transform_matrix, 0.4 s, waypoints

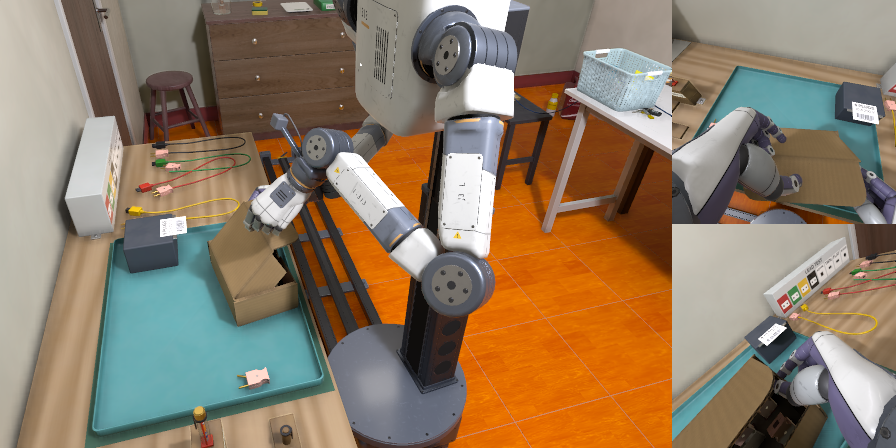R 391 -87 108, 79 44 -43, 49 -87 -1, 0, tips 16 40 125, 17 54 125, 6 45 62, -10 43 56, -22 42 51. L 380 45 205, 5 -58 -81, -88 -41 24, 31, tips 15 -15 124, 15 -79 125, 6 -43 74, -10 -40 66, -22 -39 60. Base. Camera 540 865 792, -29 -75 -59, -94 35 1
right matrix: 0.379 0.488 0.786 0.391 0.204 -0.873 0.443 -0.087 0.902 -0.008 -0.431 0.108; gripper: 0.000; thumb: 0.016 0.040 0.125; index: 0.017 0.054 0.125; middle: 0.006 0.045 0.062; ring: -0.010 0.043 0.056; little: -0.022 0.042 0.051
left matrix: 0.477 -0.878 0.049 0.380 -0.700 -0.413 -0.582 0.045 0.531 0.243 -0.811 0.205; gripper: 0.031; thumb: 0.015 -0.015 0.124; index: 0.015 -0.079 0.125; middle: 0.006 -0.043 0.074; ring: -0.010 -0.040 0.066; little: -0.022 -0.039 0.060
base: 0.000 0.000 0.000

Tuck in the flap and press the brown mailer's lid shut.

right matrix: 0.381 0.492 0.783 0.392 0.207 -0.870 0.447 -0.087 0.901 -0.009 -0.433 0.106; thumb: 0.012 0.052 0.121; index: 0.018 0.044 0.121; ring: -0.010 0.042 0.056
left matrix: 0.464 -0.885 -0.021 0.379 -0.734 -0.372 -0.568 0.030 0.495 0.279 -0.823 0.191; index: 0.014 -0.078 0.125; middle: 0.006 -0.044 0.074; little: -0.021 -0.039 0.060
